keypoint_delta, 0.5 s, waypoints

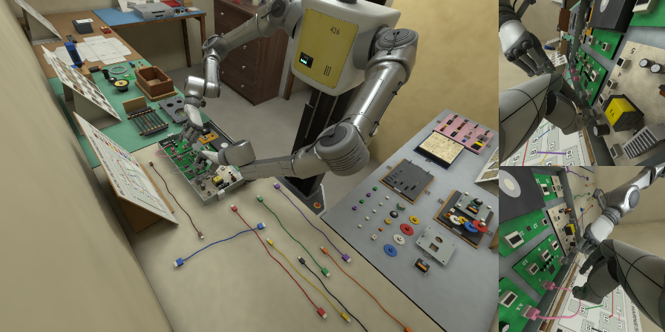R -220 644 694, -54 72 -45, 64 0 -77, 16, tips 15 27 134, 16 73 135, 6 46 80, -11 44 71. L -150 709 575, -54 76 -37, 60 4 -80, 5, tips 16 -35 134, 17 -64 136, 7 -49 68, -11 -47 60. Base. Camera 760, 5 74 67, 100 -7 0

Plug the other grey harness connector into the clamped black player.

R500500500497500504503500497t500500500i500500500m500500500r500500499 L500510500496501504502501496t503462482i509541476m500500501r500500500
